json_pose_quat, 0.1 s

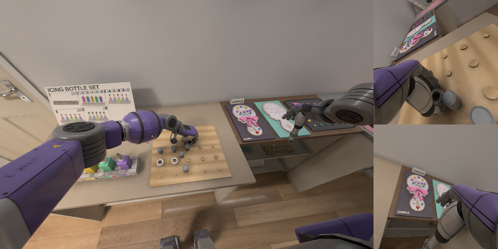R 332 -450 1062, 0 0 -100, 88 -48 0, 96, tips 15 -12 123, 21 106 124, 4 106 125, -13 107 122. L 464 -89 844, 0 0 -100, -23 97 0, 29, tips 15 -23 125, 24 -67 126, 6 -68 126, -10 -40 66. Base. Camera 85 -12 1429, 65 -10 -75, -15 -99 0
{"right": {"position": [0.332, -0.450, 1.062], "rotation": [0.002, -0.861, -0.509, 0.000], "gripper": 0.096, "thumb": [0.015, -0.012, 0.123], "index": [0.021, 0.106, 0.124], "middle": [0.004, 0.106, 0.125], "ring": [-0.013, 0.107, 0.122]}, "left": {"position": [0.464, -0.089, 0.844], "rotation": [0.001, -0.114, 0.993, 0.000], "gripper": 0.029, "thumb": [0.015, -0.023, 0.125], "index": [0.024, -0.067, 0.126], "middle": [0.006, -0.068, 0.126], "ring": [-0.010, -0.040, 0.066]}, "base": [0.000, 0.000, 0.000]}

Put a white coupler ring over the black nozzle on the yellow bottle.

{"left": {"position": [0.464, -0.089, 0.843], "gripper": 0.011, "thumb": [0.017, -0.042, 0.120], "index": [0.023, -0.059, 0.124], "middle": [0.006, -0.060, 0.123], "ring": [-0.010, -0.040, 0.063]}}
